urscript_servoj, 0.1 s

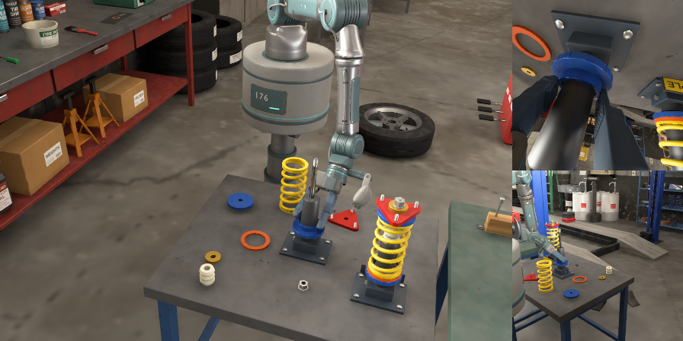R joints -47 73 94 61 -35 -17, 557 380 110, 68 -1 -74, 1 100 -1, 61. Torso joints 343. Base. Camera 1631 729 972, -76 -39 -53, -48 88 3
servoj([-0.8160, 1.2715, 1.6453, 1.0582, -0.6117, -0.2968])
rq_move(82)
set_torso([0.343])
set_base([0.000, 0.000, 0.0000])

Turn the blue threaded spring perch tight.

servoj([-0.8511, 1.3167, 1.4850, 1.5412, -0.6738, -0.5148])
rq_move(108)
set_base([0.000, 0.000, 0.0002])
